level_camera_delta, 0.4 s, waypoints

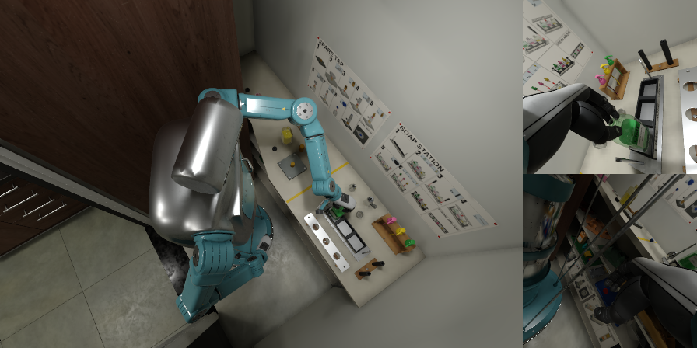R -10 1373 137, 2 100 3, 50 -3 87, 44, tips 15 18 124, 24 76 125, 6 76 125. L 318 1155 268, 5 100 0, -98 5 19, 12, tips 15 -31 124, 24 -57 126, 7 -58 126. Base. Camera 2169, -2 94 34, 100 2 0

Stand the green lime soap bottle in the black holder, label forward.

R500500500500500500501t500500500i500500500m500500500 L499528499502502497488t501487496i498507498m499506497 B500500500
